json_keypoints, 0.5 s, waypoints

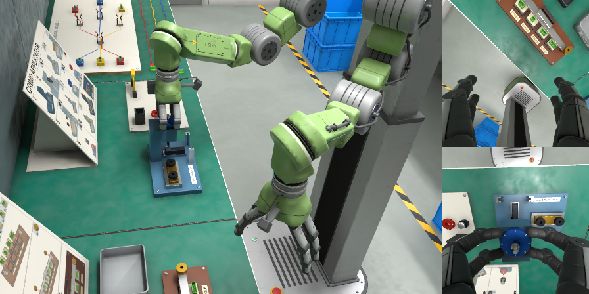R 509 -48 931, 0 0 -100, 5 100 0, 36, tips 19 -26 129, 18 26 129, -18 26 129, -18 -26 129. L 386 462 997, -1 0 -100, 65 -76 0, 126, tips 18 74 147, 18 -74 147, -18 -74 147, -18 74 147. Base. Camera 682 970 1681, -24 -74 -62, -96 26 7
{"right": {"points": [509.3, -48.1, 1051.5, 507.9, -76.0, 931.5, 510.9, -20.2, 931.5], "thumb": [18.5, -26.4, 129.3], "index": [18.4, 25.5, 129.2], "middle": [-18.4, 26.2, 129.3], "ring": [-18.4, -26.2, 129.2]}, "left": {"points": [386.7, 461.9, 1116.9, 433.6, 406.2, 996.8, 338.7, 517.2, 997.0], "thumb": [18.4, 74.0, 146.6], "index": [18.4, -74.1, 146.5], "middle": [-18.4, -74.1, 146.5], "ring": [-18.4, 74.1, 146.5]}, "base": [0.0, 0.0, 0.000]}

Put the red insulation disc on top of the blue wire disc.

{"right": {"points": [509.1, -48.9, 1061.6, 507.6, -80.9, 941.6, 510.9, -16.6, 941.6], "thumb": [18.5, -30.4, 130.3], "index": [18.4, 30.0, 130.3], "middle": [-18.4, 29.7, 130.5], "ring": [-18.4, -30.2, 130.2]}, "left": {"points": [386.8, 461.7, 1117.0, 433.6, 406.1, 996.8, 338.7, 517.1, 997.2]}, "base": [0.1, 0.1, 0.000]}
